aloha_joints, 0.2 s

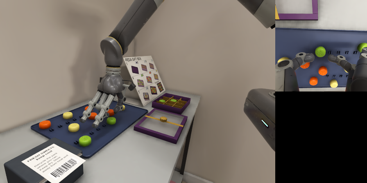R joints 11 42 5 99 -14 46 -98, 624 -64 867, 1 3 -100, 17 98 3, 39, tips 0 -32 158, 30 125 157, 0 30 160, -30 125 157. Torso joints 774. Base. Camera 328 464 1156, 32 -90 -29, -94 -35 6
[0.198, 0.731, 0.087, 1.726, -0.244, 0.798, -1.711, 0.25, 0.000, -0.032, 0.158, 0.030, 0.125, 0.157, 0.000, 0.030, 0.160, -0.030, 0.125, 0.157, 0.774, 0.000, 0.000, 0.000]

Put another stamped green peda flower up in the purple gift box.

[0.202, 0.764, 0.092, 1.723, -0.246, 0.763, -1.720, 0.20, 0.000, -0.027, 0.158, 0.030, 0.125, 0.156, 0.000, 0.026, 0.160, -0.030, 0.124, 0.157, 0.774, 0.000, 0.000, 0.000]
